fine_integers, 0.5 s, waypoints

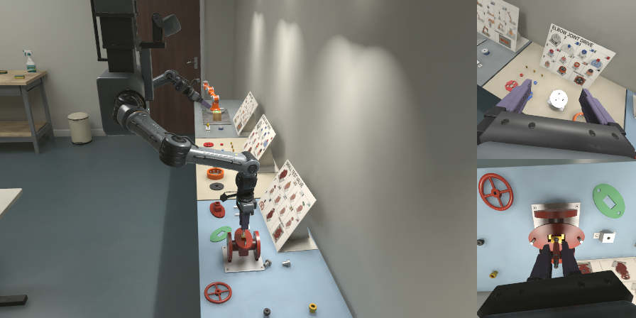R 500 -459 981, 0 0 -100, -14 99 0, 22. L 393 546 1209, 72 26 -64, 34 -94 0, 94. Base. Camera 283 -1692 1856, 13 90 -42, 99 -13 3
49969,-45887,98108,2127,-31328,14,2210,39297,54551,120898,-26793,-4756,-12558,9400,0,0,0

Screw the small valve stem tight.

49949,-45877,98068,17307,-26199,7,2209,39317,54546,120876,-26795,-4760,-12555,9400,-2,-3,1
